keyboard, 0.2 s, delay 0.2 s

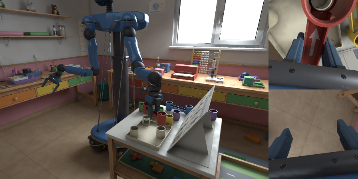R -789 438 1340, -51 79 -34, -83 -56 -5, 94. L 112 430 818, 0 100 0, 87 0 49, 38. Base. Camera 543, 0 32 95, 100 0 0

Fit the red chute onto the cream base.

L> f15 x10
